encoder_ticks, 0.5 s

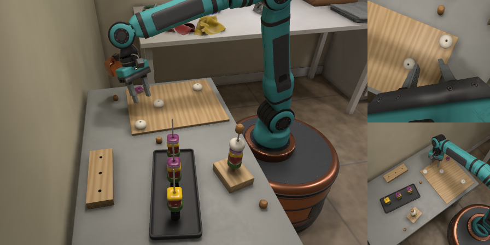R joints -22 8 97 16 85 56, 633 294 86, -25 19 -95, 60 80 0, 48. Camera 397 1142 660, 8 -78 -63, -100 -9 0
1800,2144,3149,2229,3010,2681,48

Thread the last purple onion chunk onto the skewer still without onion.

1933,2144,3177,2221,2980,2678,48
